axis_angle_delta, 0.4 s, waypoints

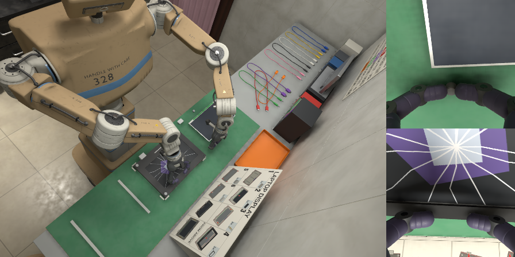R 522 -21 25, 48 1 -88, -1 100 0, 35, tips 0 -26 130, 0 25 130. L 526 230 9, 14 1 -99, -1 100 0, 7, tips 0 13 129, 0 -11 130. Base. Camera 608 -355 1012, -19 48 -85, 73 65 21

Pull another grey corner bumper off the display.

right position: 0.1 -0.2 -0.3; rotation: -0.69 0.71 -0.10 0.5; gripper: 4.0; thumb: 0.0 -0.1 0.0; index: 0.0 0.5 0.3
left position: 0.0 0.0 0.0; rotation: -1.00 -0.09 -0.02 0.4; gripper: 0.0; thumb: 0.0 -1.4 -0.9; index: 0.0 2.5 -1.9
base: 0.0 0.0 0.0
